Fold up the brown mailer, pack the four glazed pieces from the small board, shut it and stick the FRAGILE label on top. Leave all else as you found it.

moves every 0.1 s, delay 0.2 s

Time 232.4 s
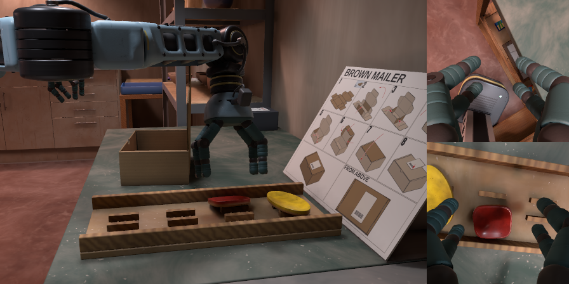C514 R507552410505595468406494467089t519447631i519552631m481553631r481447631e448499376 L380538567527595515592479467039t518528631i519473631m481472631r481528631e289494567

R496532518500496502500
R497528512
R498523504
R499518498
R499516495
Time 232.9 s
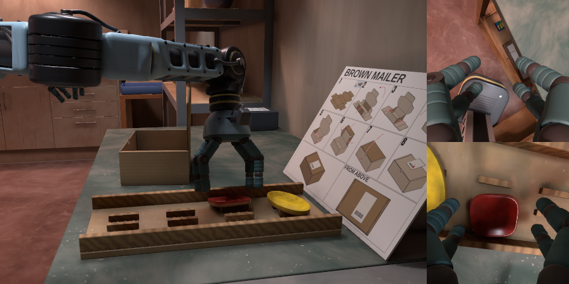C514 R507562416504595468407492464087t519448631i519552631m481552631r481448631e450501379 L380538567527595515592479467039t518528631i519473631m481472631r481528631e289494567

R499511496
hold
hold
hold
Rt500506500i500495500m500495500r500505500
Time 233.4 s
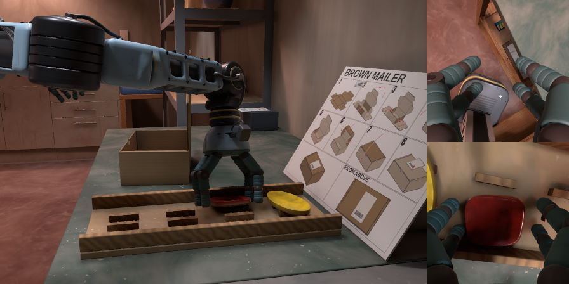C514 R507568415505595468407492463087t519448631i519552631m481552631r481448631e450502379 L380538567527595515592479467039t518528631i519473631m481472631r481528631e289494567

hold
Rt500506500i500495500m500495500
Rt500506500i500495500m500495500r500506500
Rt500506500i500495500m500495500r500506500
Rt500505500i500495500m500495500r500506500
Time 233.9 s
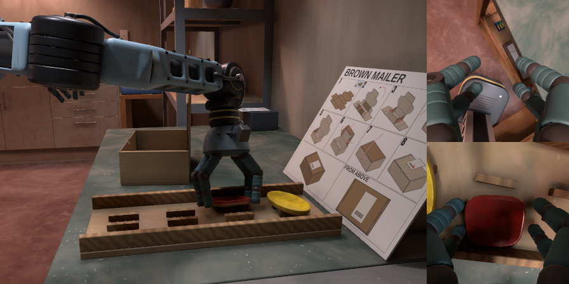C514 R507568415505595468407493463076t519455631i519547631m481547631r481450631e450502379 L380538567527595515592479467039t518528631i519473631m481472631r481528631e289494567

Rt500505500i500495500m500495500r500506500
Rt500505500i500495500m500495500r500506500
Rt500505500i500495500m500495500r500506500
Rt499500500i500495500m500499500r500501501
Rt500504500i500494500m500494500r500507501
Rt500511498i500484498m500483498r500518499
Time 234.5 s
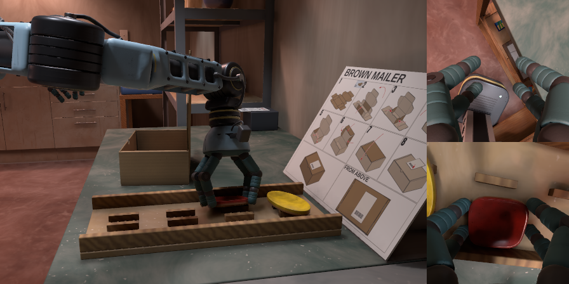C514 R507568415505595468407492463062t519462631i519540631m481541631r481455630e450502379 L380538567527595515592479467039t518528631i519473631m481472631r481528631e289494567

Rt500519497i500474495m500473495r500529496
Rt500519496i500473494m500471494r500531495
Rt500518497
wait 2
R499493498
R499484496
R497465498501503500500
R492451502501507499500
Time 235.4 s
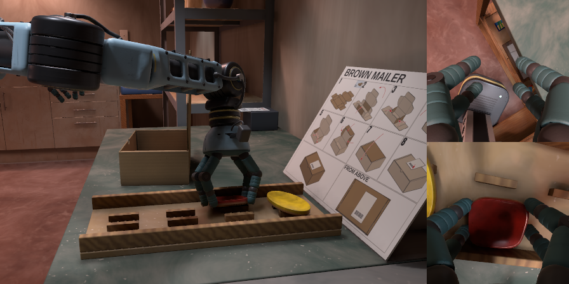C514 R507568415505595468407492463057t519464630i519538631m481540631r481458631e450502379 L380538567527595515592479467039t518528631i519473631m481472631r481528631e289494567

R482449508502516498500
R471458512503526497500
R464473514504533495500
R460485515505537495500
R458493514505539495500
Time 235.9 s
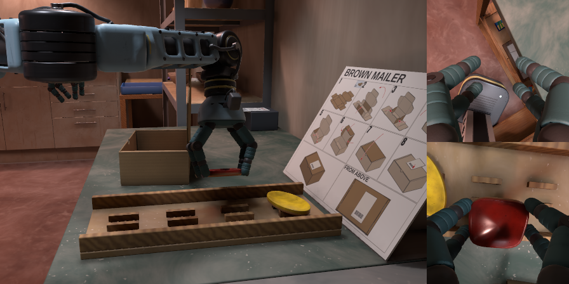C514 R503552416503595470403495476057t519464630i519538631m481540631r481458631e448499377 L380538567527595515592479467039t518528631i519473631m481472631r481528631e289494567

R458497514506540495500
R458499514506540495500e489496487
R458499514506540495500e487496486
R458500514506539496500e487497487
R457499514506539496500
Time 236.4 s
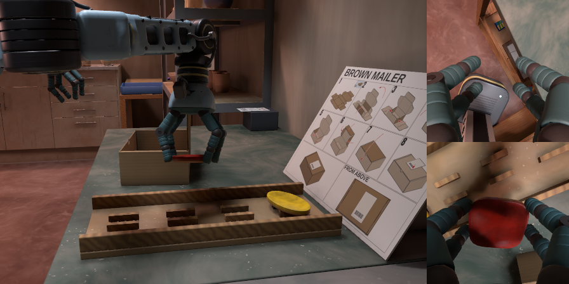C514 R487549421497597477403503526057t519464630i519538631m481540631r481458631e444496372 L380538567527595515592479467039t518528631i519473631m481472631r481528631e289494567

R458500516506539496500
R458500518506540495500
R461500526506540495500
R464500535506539495500
R473499550505534496500
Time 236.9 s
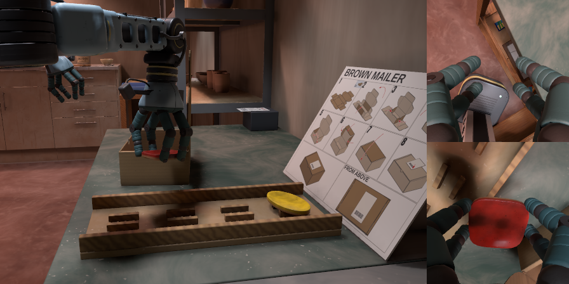C514 R472549428495599487429506571057t519464630i519538631m481540631r481458631e439494367 L380538567527595515592479467039t518528631i519473631m481472631r481528631e289494567

R483500563505529497500
R492500572504524498500
R498500576504520498500
R501499578504518498500
R501499578503517497500e535519570
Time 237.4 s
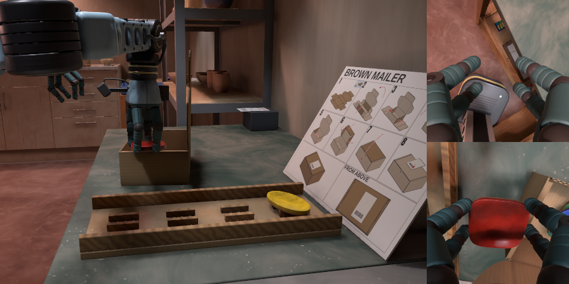C514 R462549447497600495467504594057t519464630i519538631m481540631r481458631e447498375 L380538567527595515592479467039t518528631i519473631m481472631r481528631e289494567

R502499579503516497500e529514574
R502499575503515497500e521512571
R501499556503511498500e513506552
Re506503531
R499499513
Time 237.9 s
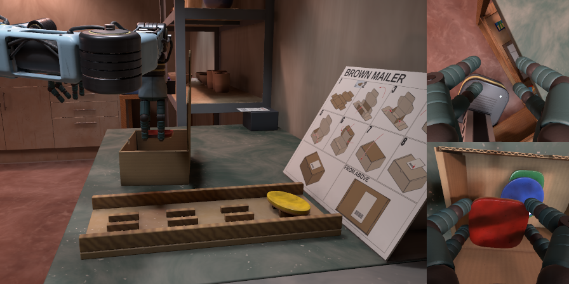C514 R463549476499600498490502599057t519464630i519538631m481540631r481458631e460505402 L380538567527595515592479467039t518528631i519473631m481472631r481528631e289494567

R499499504501501499500
hold
hold
R497514500
R494529499
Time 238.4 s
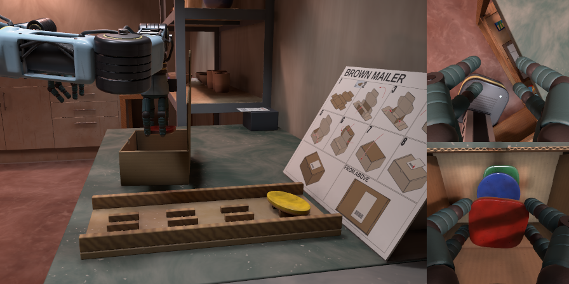C514 R463549485500600500495500600057t519464630i519538631m481540631r481458631e462506409 L380538567527595515592479467039t518528631i519473631m481472631r481528631e289494567

R494542499
R495546499
R497539499
R498527499
R499515499
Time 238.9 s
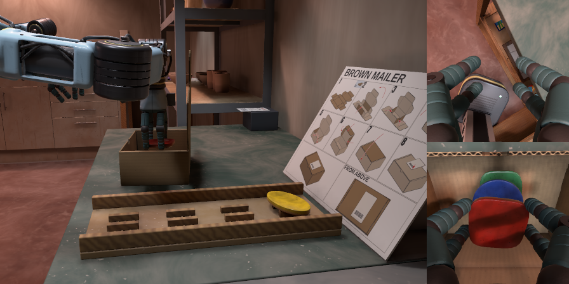C514 R462559485500600500495500600057t519464630i519538631m481540631r481458631e461509409 L380538567527595515592479467039t518528631i519473631m481472631r481528631e289494567

hold
hold
hold
hold
Rt500513499i500479497m500478497r500522498
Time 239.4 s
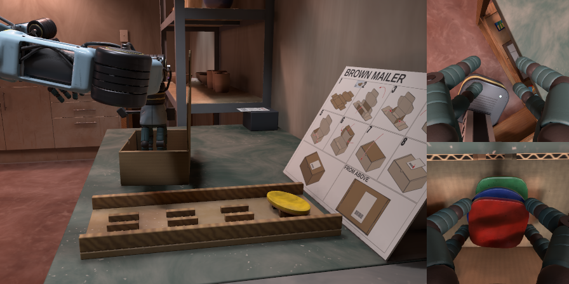C514 R462567485500600500495500600057t519464630i519538631m481540631r481458631e461511408 L380538567527595515592479467039t518528631i519473631m481472631r481528631e289494567

Rt500504500i500493500m500492500r500507500
Rt500499500i500501500m500501500r500499500
Rt500497500i500503500m500503500r500497500
Rt500495500i500505500m500505500r500495500
Rt500491500i500507500m500507500r500493500
Rt500493500i500505500m500504500r500496500
Rm500501500r500502500
hold
